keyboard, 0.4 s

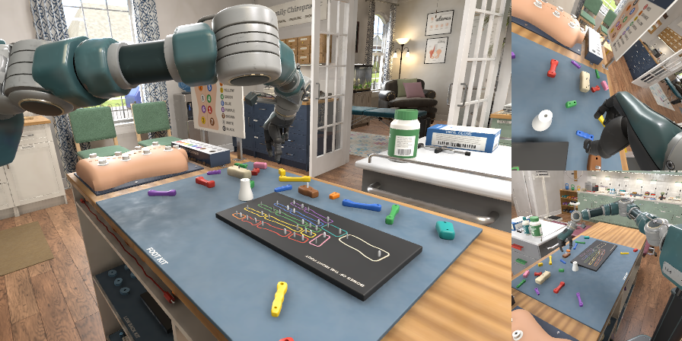R 43 231 887, -1 100 0, -28 0 96, 29, tips 15 13 125, 15 71 126, 6 44 74, -10 40 66, -22 38 60. Base. Camera 362, -1 30 95, 100 4 0

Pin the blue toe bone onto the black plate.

> d24 f57 w19 q7 x18 thumb 0 13 -2 index 1 -12 -3 middle 0 1 -2 ring 0 0 -3 little 1 1 -2
